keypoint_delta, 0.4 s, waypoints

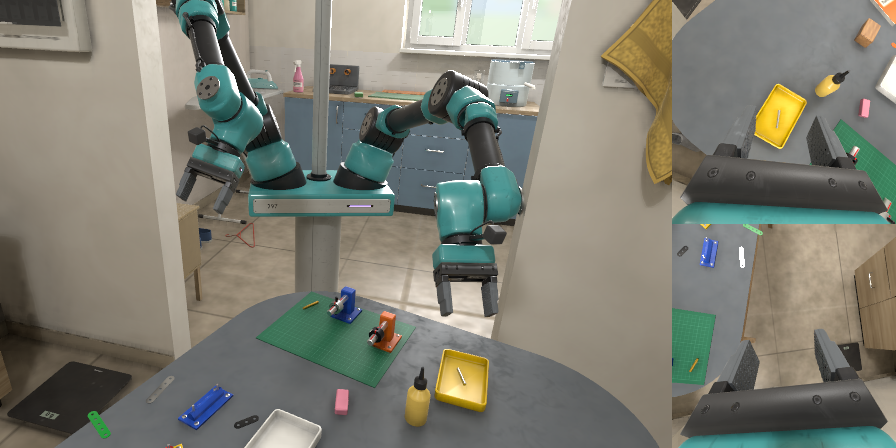R -257 313 847, -32 78 -54, -95 -24 22, 69. L 237 406 632, 3 71 -70, -100 0 -4, 64. Camera 536, 2 39 92, 100 -4 0

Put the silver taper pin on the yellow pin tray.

R500500500 L500483508503500501494501501
